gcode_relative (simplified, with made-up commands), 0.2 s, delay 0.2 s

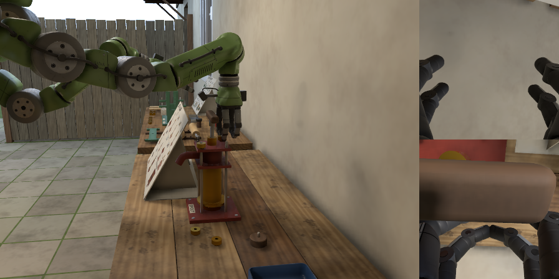R 662 5 229, 0 0 -100, 7 100 0, 18, tips 17 -15 146, 18 19 146, -18 5 141, -18 -4 141. L 576 216 370, 89 19 -41, -20 98 0, 102, tips 19 59 146, 18 -59 147, -18 -59 147, -18 58 147. Base. Camera 323 -951 482, 27 93 -25, 96 -28 0

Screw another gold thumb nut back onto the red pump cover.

T1 G91 G1 X0.2 Y-1.0 Z0.0 A-0.1 B0.1 C-2.7 S3.6
T2 G91 G1 X0.0 Y0.0 Z0.0 A0.0 B0.0 C0.0 S102.5
